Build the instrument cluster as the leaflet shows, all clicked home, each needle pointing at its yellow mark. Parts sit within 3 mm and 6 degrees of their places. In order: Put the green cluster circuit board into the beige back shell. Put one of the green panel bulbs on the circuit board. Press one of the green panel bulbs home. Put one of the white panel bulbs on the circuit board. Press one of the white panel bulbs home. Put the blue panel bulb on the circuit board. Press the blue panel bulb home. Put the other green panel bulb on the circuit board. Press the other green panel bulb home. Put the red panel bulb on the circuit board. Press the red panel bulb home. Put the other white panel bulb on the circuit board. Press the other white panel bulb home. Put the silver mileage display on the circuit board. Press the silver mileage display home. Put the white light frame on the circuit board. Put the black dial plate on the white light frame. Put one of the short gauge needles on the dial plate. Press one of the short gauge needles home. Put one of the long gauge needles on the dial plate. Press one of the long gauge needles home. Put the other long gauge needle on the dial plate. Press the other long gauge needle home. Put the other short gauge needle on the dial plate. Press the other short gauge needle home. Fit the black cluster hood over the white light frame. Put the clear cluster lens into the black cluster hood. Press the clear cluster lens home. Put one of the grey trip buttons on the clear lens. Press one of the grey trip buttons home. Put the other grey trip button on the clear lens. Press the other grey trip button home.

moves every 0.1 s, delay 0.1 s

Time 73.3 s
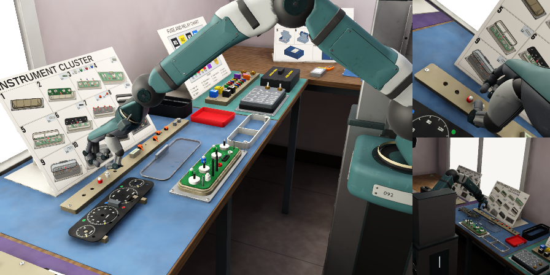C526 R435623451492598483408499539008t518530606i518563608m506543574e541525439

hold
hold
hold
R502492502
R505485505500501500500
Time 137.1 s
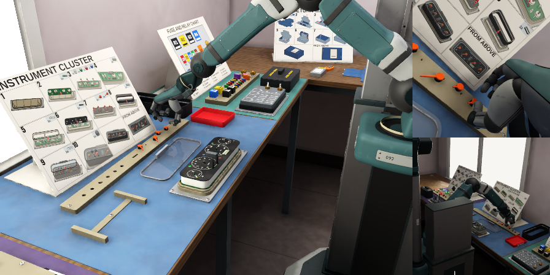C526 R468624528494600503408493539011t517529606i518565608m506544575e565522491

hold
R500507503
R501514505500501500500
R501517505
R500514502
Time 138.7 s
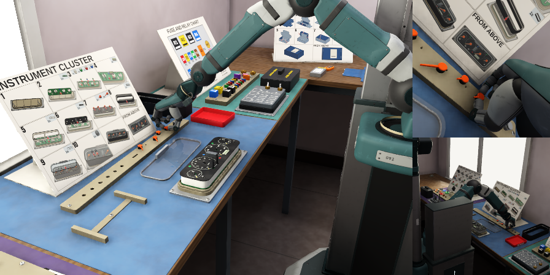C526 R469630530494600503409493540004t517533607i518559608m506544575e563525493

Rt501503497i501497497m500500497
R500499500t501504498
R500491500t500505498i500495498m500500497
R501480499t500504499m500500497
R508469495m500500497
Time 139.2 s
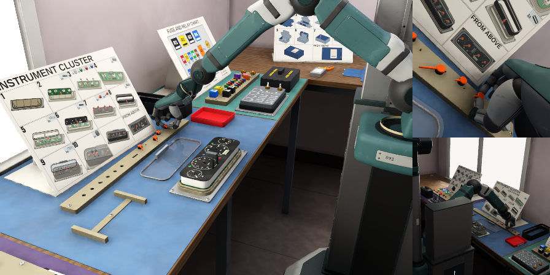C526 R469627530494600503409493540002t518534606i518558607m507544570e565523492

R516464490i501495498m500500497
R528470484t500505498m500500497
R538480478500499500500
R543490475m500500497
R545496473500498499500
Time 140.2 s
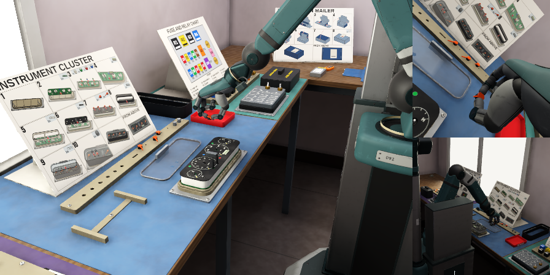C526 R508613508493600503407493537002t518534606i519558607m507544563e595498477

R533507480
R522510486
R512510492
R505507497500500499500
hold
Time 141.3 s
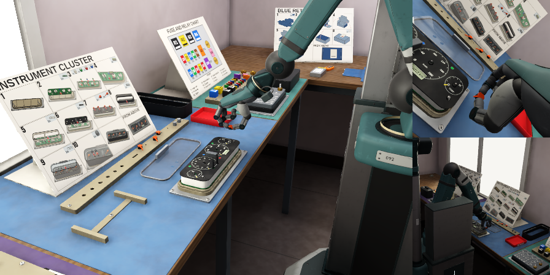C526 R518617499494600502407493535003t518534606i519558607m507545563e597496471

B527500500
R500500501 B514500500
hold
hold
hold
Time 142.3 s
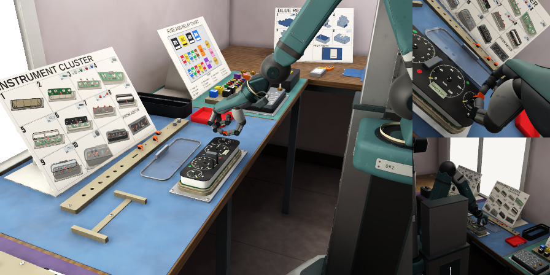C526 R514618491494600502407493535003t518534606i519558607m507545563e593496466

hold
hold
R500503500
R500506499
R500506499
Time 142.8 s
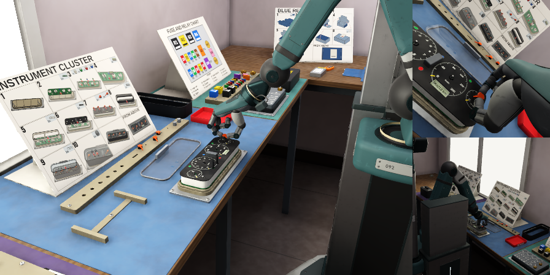C526 R514621491494600502407493535003t518534606i519558607m507545563e591497466

R500505500
hold
R501502500
hold
hold
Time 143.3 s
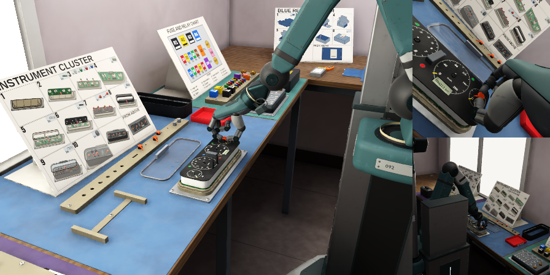C526 R514622491494600502407493535002t518534606i518558608m507545563e590498467

Rt500503499i501495498
Rt500501500i500498500
Rt500499500i500501500
Rt500496501i500503500
Rt500494501i500505499
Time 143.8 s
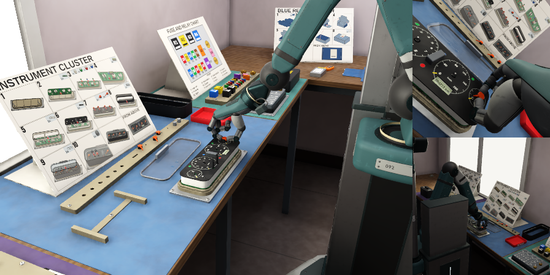C526 R514622491494600502407493535005t518533606i518560608m507545563e590498467

hold
hold
Rt499497500
R500500499
R499494500t499497500
R498488500500500501500
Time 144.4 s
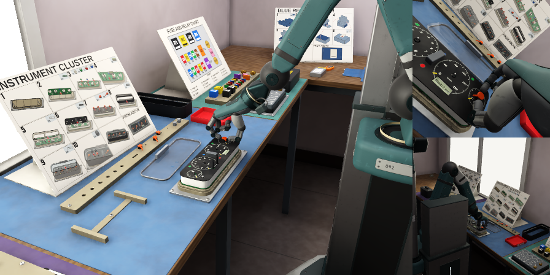C526 R514622491494600502407494535011t517528606i518564607m507545563e591497466

R493486502501500503500t500501500i499501500m500499504
R488490504502500505500m500499506
R489498504502500505500
R494504502501500503500m500500506
R497504500501500502500m500500506
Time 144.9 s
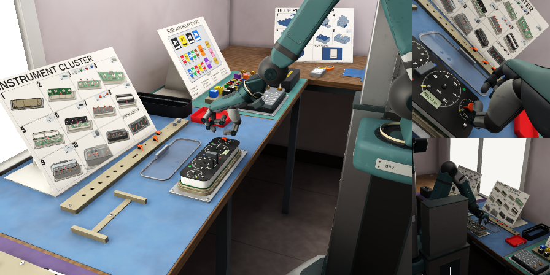C526 R510617493488599504407487535010t517529606i518565607m507544568e591497466

hold
hold
hold
R500496500
R500491500
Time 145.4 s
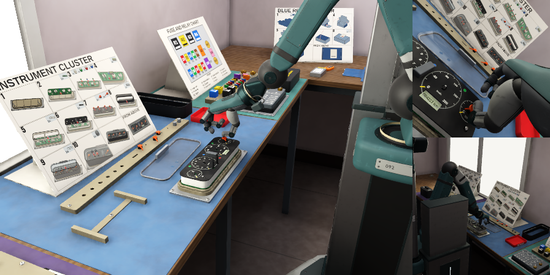C526 R509618493487599505407486535010t517529606i518565607m507544574e591497466

R500490500
R500492500
R500495500
hold
Rt500500501
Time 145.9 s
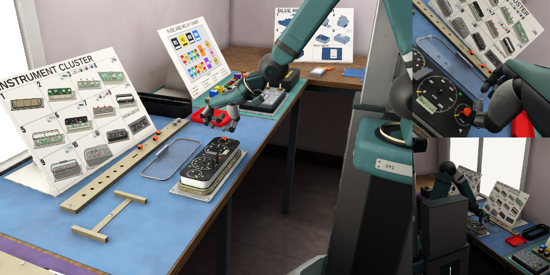C526 R509614493487599505407486535010t517529606i518565607m507544574e594496465

hold
R500499500t499493500i499506500
R503494498500500499500t498485505i498517507
R506488496499499497500t498482513i497525517
R515488489498499493500t499479517i499521516
R523491484496498490500i500512509
R525498482496498490500t502492506
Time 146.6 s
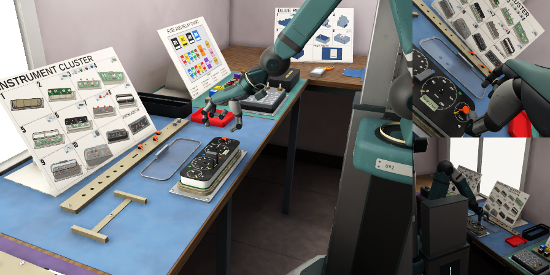C526 R514610490493600502406493534046t515507621i515591624m507544574e602493462

R522504484497498491500t500498501
R515509489498499493500t501499500
R507509494499499496500t499499500
R503506498
R501502499t499499500
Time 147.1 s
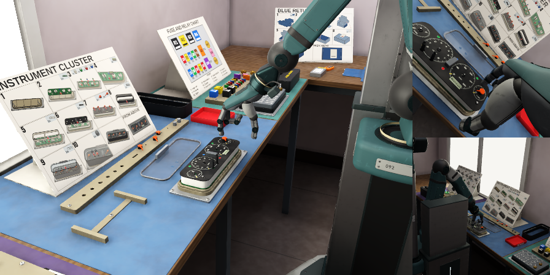C526 R523613484505600499405505531051t516502624i515593625m507544574e604493461

hold
hold
R499504500
R499507500
R499508500
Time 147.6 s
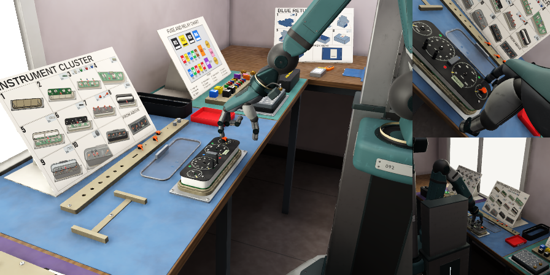C526 R523614484505600499405505531052t515501624i515593625m507544574e602493461

R499507500
R500504499
R502502499
R503500499
R503500499
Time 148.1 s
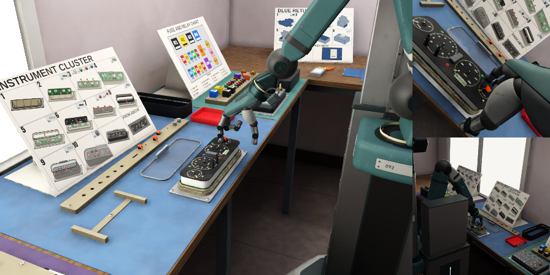C526 R523617483505600498405505531052t515501624i515593625m507544574e601494462

R502500499
R502500499
hold
hold
R499498500
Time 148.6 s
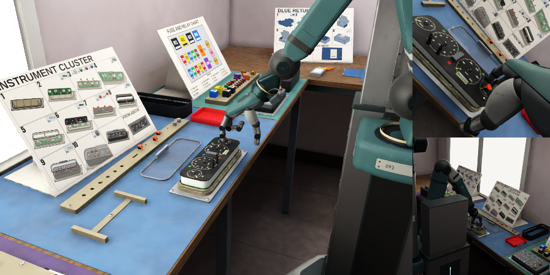C526 R524617483505600499405505531052t515501624i515593625m507544574e602493461

R499496500
R499492500
R499488500
R499487500
R499489500
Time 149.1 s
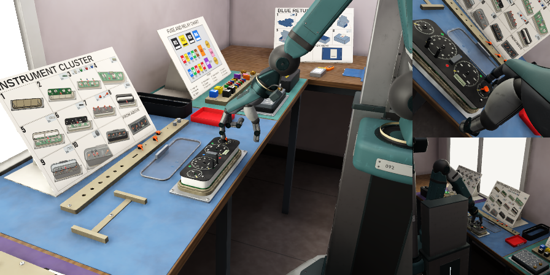C526 R523613483505600498405505531052t515501624i515593625m507544574e605493460

R500493500
hold
R500500500
hold
hold
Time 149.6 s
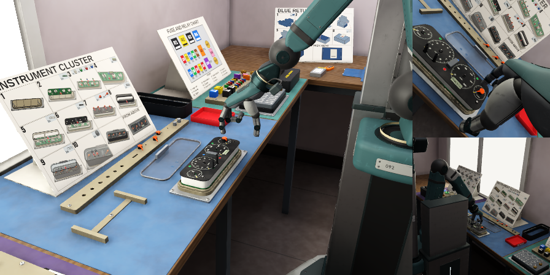C526 R523610483505600498405505531052t515501624i515593625m507544574e607492460

hold
R497493502500500501500t500505497i500491491
R493487505501501503500t501511490i501486483
R484486512502502507500t501513483i501487483
R475492518503502510500t500510485i501491490
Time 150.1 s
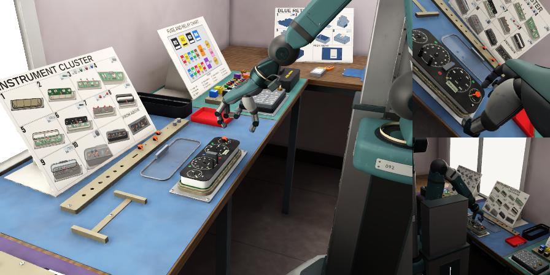C526 R520606485500600500405500532034t516512616i516578610m507544574e608492460

R473501519504502510500t500510490i501490497
R477508517503502509500t500510497i501488500
R485511511502501506500t501511499i500495500
R493511505501500503500t501509500i500495500
R498507502501500502500t500498499i500499499
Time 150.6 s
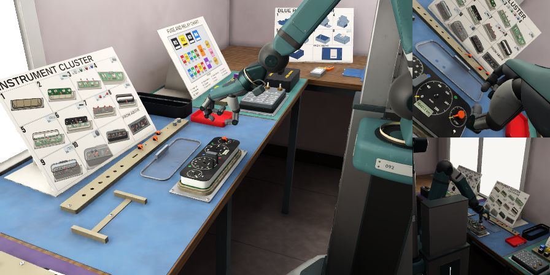C526 R509609492488599504407487534014t517526607i517567608m507544574e598495464

Rt500497500i500498500
Rt500499500i500499500
hold
Rt501504500
Rt500501499i500498499
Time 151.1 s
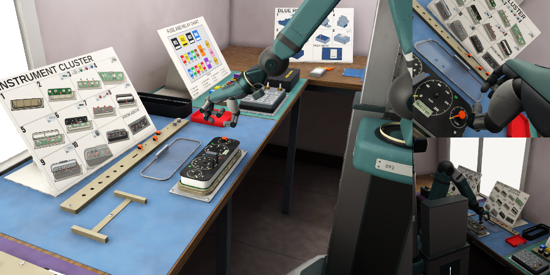C526 R509610493487599505407486534013t517527607i517565608m507544574e597495464

Rt500502500i500499500
Rt500502499i500498499
Rt500504499i500497499m500500498
Rt500501500i500501500m500500501
hold
hold
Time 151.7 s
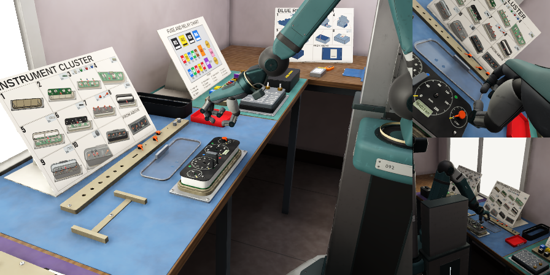C526 R509610493487599505407486534010t517529606i518564607m507544574e597495464

R500503500
R500507500
R500513500
R500518500
R500516500
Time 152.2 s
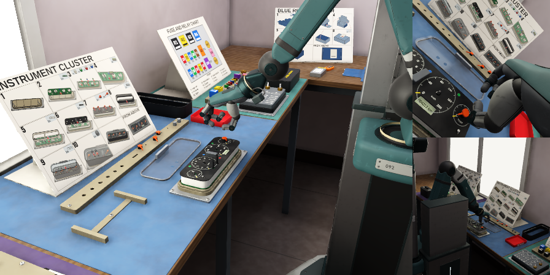C526 R509615493487599505407486534011t517529606i518565607m507544575e593496465

R500512500
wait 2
R500500500
hold
R500499500
R500495500
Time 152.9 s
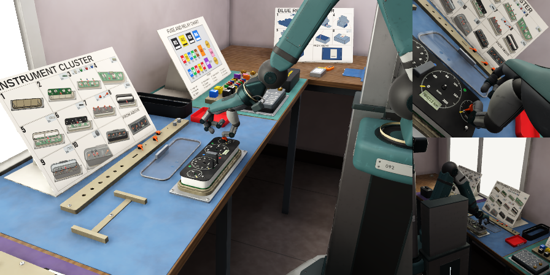C526 R509618493487599505407486534011t517529606i518565607m507544575e591497466

R500491500
R500490500
R500492500
hold
hold
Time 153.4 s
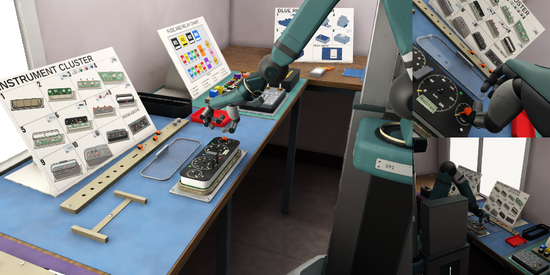C526 R509614493487599505407486534011t517529606i518565607m507544575e594496465

R500500500
hold
R501498500t499493500i499506500
R504492499499500499500t498485505i497517507
R509485496499500497500t499482513i498525517
R522485491498500494500t499479517i499521516
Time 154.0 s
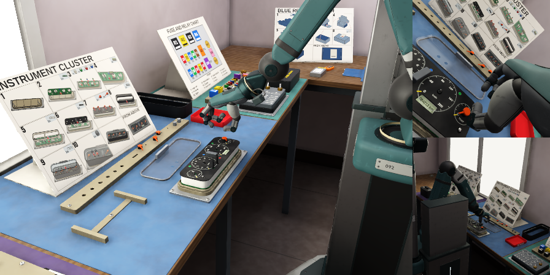C526 R510612492488599504407487535025t516520609i516576612m507544575e598495464

R534490487497500491500t500485513
R536498486496500489500
R532505487496500490500i500500501
R521511491497500493500t500499500
R511512495
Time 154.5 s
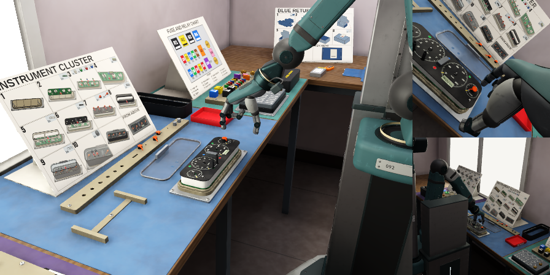C526 R527610486503600499406503535051t516502625i515593625m507544575e609492459

R504508498
R501503500500500499500
hold
R500500500
R500501500
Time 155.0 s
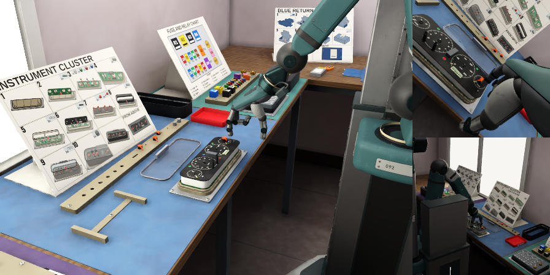C526 R528613485505600498406505535052t516501624i515592626m507544575e608492460

R500504500
R500507500
R500508499
R500507499
R499505499500499500500
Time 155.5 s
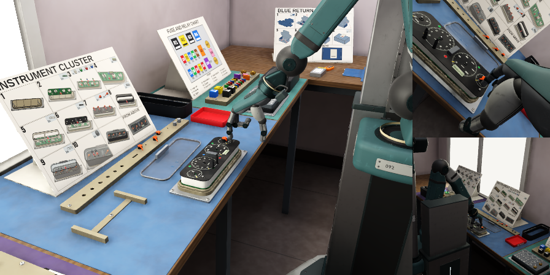C526 R528616485505600498406505535052t516501624i515592626m507544575e605493461

R499502498
R498500497500499500500
R498499497
R499500498
R500500499
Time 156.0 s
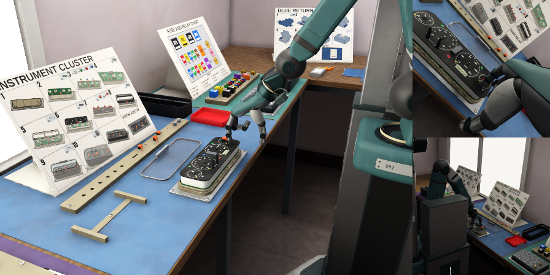C526 R528617484505600498406505533052t516501624i515592626m507544575e604493461

R501499500
R501496501
R501492501
R500488501
R500487501
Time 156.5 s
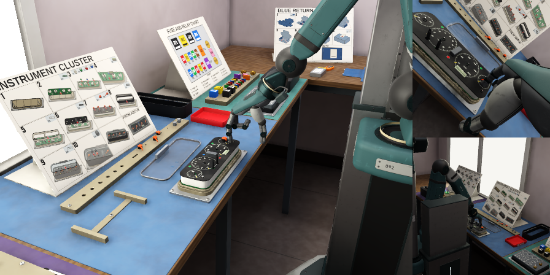C526 R528614484505600498406505533052t516501624i515592626m507544575e607492460

R500489500
R500493500
hold
hold
hold
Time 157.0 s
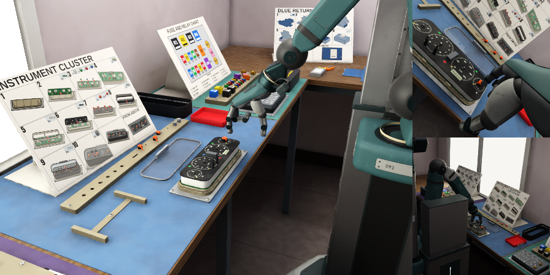C526 R528611484505600498406505534052t516501624i515592626m507544575e610492459

R497492502500500501500t500505497i500492492
R491484504501500503500t500511491i500488486
R478485510502501507500t500513483i501488483
R466491515503501510500t500510485i501491488
R463501517504501510500t500509490i501490495
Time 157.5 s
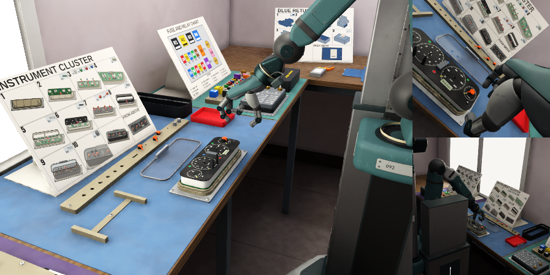C526 R519605488497600501406496535031t516515610i516577609m507544575e608492460

R468508515504500509500t501510496i501490499
R480513509503500506500t501510499i500495500
R490513504501500504500t501509500i501495500
R497508502t500498500i500499499m500500499
R500504501t500497499i501497499m500500498
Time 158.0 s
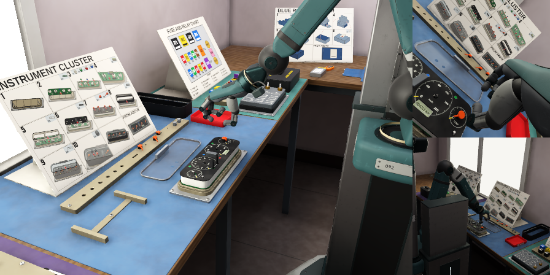C526 R509610493487599505407486535014t517527607i517567608m507544575e597495464

Rt500500499i500498500m499500500
R500500500500500500500t500503500
Rm500500501
Rt500499500
Rt500502499i500497499m500500499
Rt500501500i500499500m499500500
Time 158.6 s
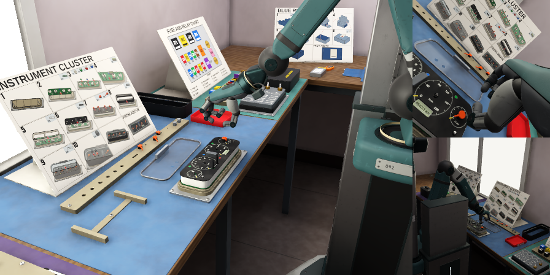C526 R509610493487599505407486535013t517527606i518565607m506543574e597495464

Rt500503499i500497499m500500499
Rt501502500i500501500m500500501
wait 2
R500503500
R500507500
R500513500
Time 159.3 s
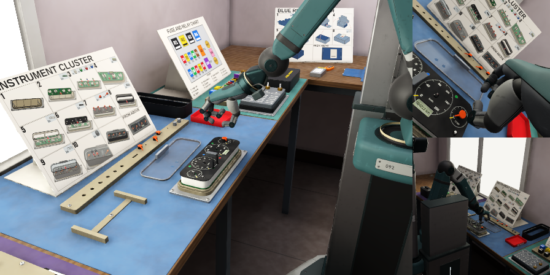C526 R509612493487599505407486535011t518529606i518565607m506543574e596495464

R500517500
R500516500
R501512500
R501506500
hold
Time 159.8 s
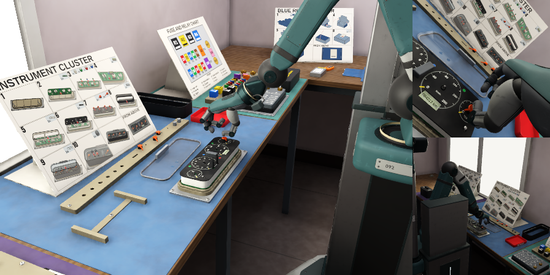C526 R509618493487599505407486535011t518529606i518566607m506543574e591497466

hold
R500504500
R500508500
R500510500
R500510500t500499501
R499510500
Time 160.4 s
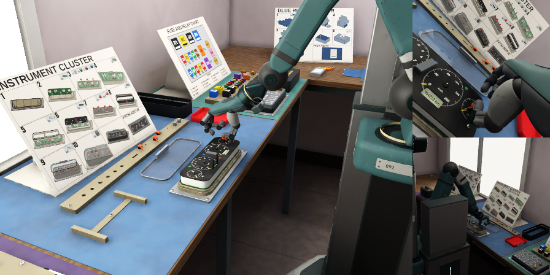C526 R509620493487599505407486535009t517530604i518566607m506543574e589498467

R499508500
hold
Rt500497504
R499506500
R499497501t501497505
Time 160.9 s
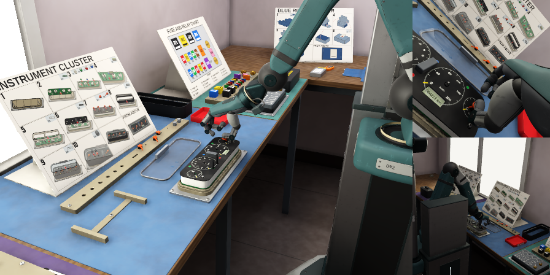C526 R509620492487599505407487535009t517530603i518566607m506543574e589498467

R496487502t501496505
R483480507500500500500t501496505
R467478512t500500501
R454486517499500498500t500502498
R449493519
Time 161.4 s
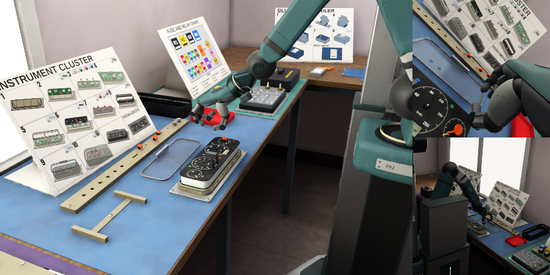C526 R497612497489599504407488535012t518527608i518566607m506543574e587499468

R448498520500500498500
R448500520500500499500
R448505520499500499500
R450511519499500499500
R459521515500500499500
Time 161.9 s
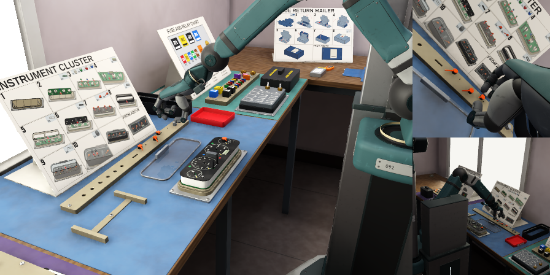C526 R470614507493600502407493535011t518529606i518566607m506543574e569512475

R471527511500500500500
R485526506
R494520503
R499510501
R500503500
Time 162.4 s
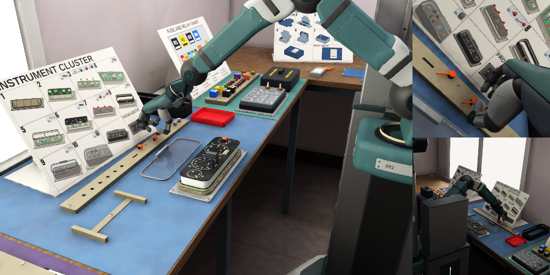C526 R462625510494600502407493535011t518529606i518566607m506543574e560522478

hold
hold
R500506502
R500512504
R500514503
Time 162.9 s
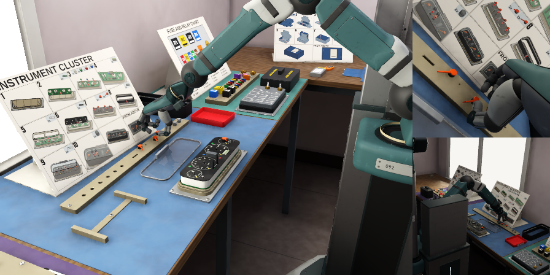C526 R462627511494600503407493535011t518529606i518566607m506543574e559523479

R500511501
R500506500500500500500
hold
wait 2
Rt500504500i501495500
hold
